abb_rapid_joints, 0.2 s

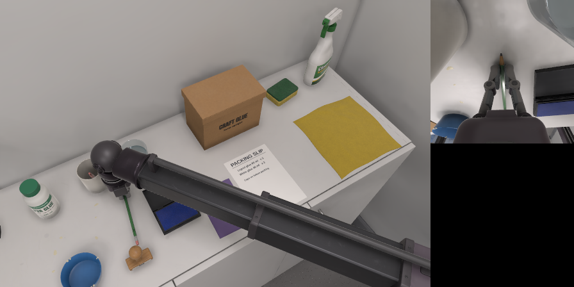R joints -37 257 240 0 -89 -134, 833 587 12, 1 1 -100, -15 -99 -1, 6. Torso joints 557. Camera 327 592 883, 50 -29 -82, -50 -87 0
MoveAbsJ [-36.9,256.7,240.2,0.0,-89.4,-134.4], vmax, fine, tool0;
g_MoveTo 6.1;
Set_torso [556.6];

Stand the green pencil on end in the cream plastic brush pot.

MoveAbsJ [-36.9,256.4,239.9,0.0,-89.3,-134.4], vmax, fine, tool0;
g_MoveTo 0.0;
Set_torso [562.3];
